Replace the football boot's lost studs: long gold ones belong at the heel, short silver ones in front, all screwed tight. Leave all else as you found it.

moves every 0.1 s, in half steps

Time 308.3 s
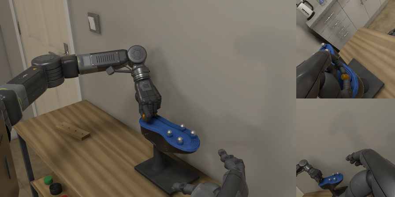C525 R521611387456522587584475549096t515488623i521606624m504606625r487607622l472604602e474654292 L489650512500600499466501594004t518467606i518440607m506455563r490459557l478459552e411602517

Lt499497499
L499498496502498499500t500498499i500501499
L499498498502496499500t501500500i501500500r501500500
L499496498500490500500t500501500i500499500
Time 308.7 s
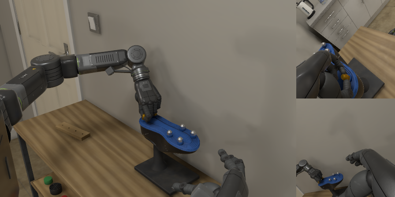C525 R521611387456522587584475549096t515488623i521606624m504606625r487607622l472604602e474654292 L490650512500600500464500593005t518467606i519440607m506455563r490458556l478459551e411602518

L499494498500480500500t500502500i500498500
L499496498500452500500t500503500i500497500
L497498499500420500500t500503500i500497500
L496498499500400500500t500503500
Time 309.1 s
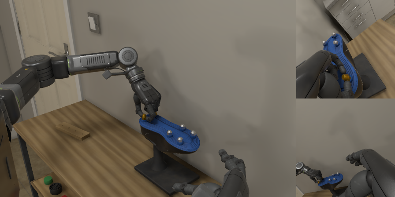C525 R521611387456522587584475549096t515488623i521606624m504606625r487607622l472604602e474654292 L490650513500600500431500572010t518471606i518437607m506455563r491458557l478459551e402602519

L494498500500396500500
L496498499500406500500i500499500m500501502r500501502l500501501
L497498499499418498500t499500500i499499500m500501506r500503503l501502503
L501498497499440498500r499501506l500502506
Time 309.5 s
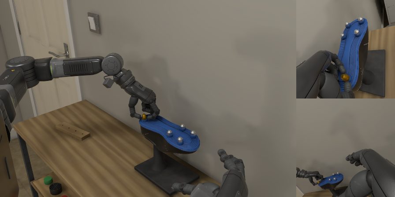C525 R521611387456522587584475549096t515488623i521606624m504606625r487607622l472604602e474654292 L489650513500600499402500519011t518472606i518436607m506456566r491460559l479460553e389603519

L501498497499468498500m500500506
Lm500500506r500500503l500500503
L499498498500498500500r500500502l501500502
Lm500500503r500500502
